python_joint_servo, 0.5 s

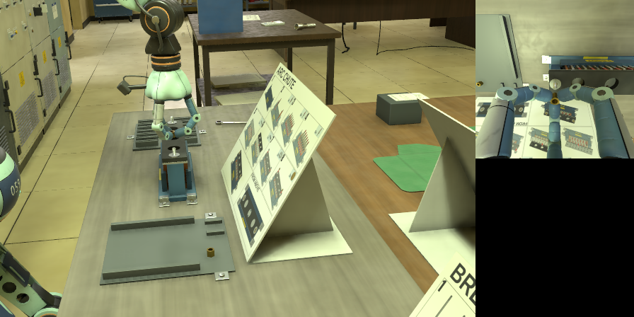R joints 16 23 105 2 45 -77, 449 -130 144, 0 -1 -100, 50 86 -1, 10, tips 0 -13 131, 12 7 131, -11 6 132. Torso joints 283. Base. Camera 448 -1238 530, 12 92 -37, 99 -14 -3
arm.servo_j([0.273, 0.400, 1.839, 0.037, 0.778, -1.340])
arm.gripper.move(0.010)
arm.move_thumb(0.000, -0.013, 0.131)
arm.move_index(0.012, 0.007, 0.131)
arm.move_middle(-0.011, 0.006, 0.132)
torso.move(0.283)
base.move(0.000, 0.000, 0.000)

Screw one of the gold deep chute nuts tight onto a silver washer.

arm.servo_j([0.272, 0.417, 1.844, 0.047, 0.756, -1.349])
arm.gripper.move(0.000)
arm.move_thumb(0.000, -0.006, 0.127)
arm.move_index(0.002, 0.001, 0.125)
arm.move_middle(-0.002, 0.001, 0.126)
